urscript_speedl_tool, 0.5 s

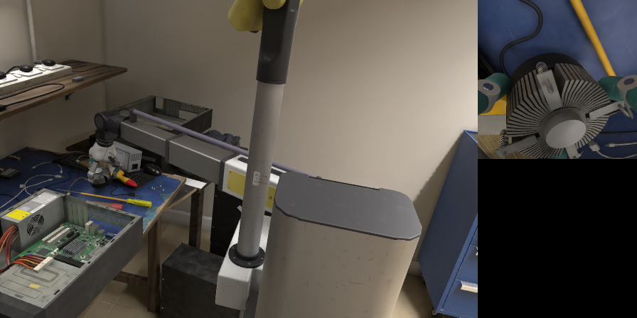R -463 715 1312, -22 96 15, -93 -16 -32, 79, tips 0 -52 146, 40 23 146, -38 22 146. Camera 784, 4 41 91, 99 -10 0

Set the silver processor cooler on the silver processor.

speedl(in_tool([0.019, -0.027, -0.028, 0.43, -0.25, -0.48]), a=5)
rq_move(141)
set_thumb([0.000, 0.000, 0.000])
set_index([0.000, 0.000, 0.000])
set_middle([0.000, 0.000, 0.000])
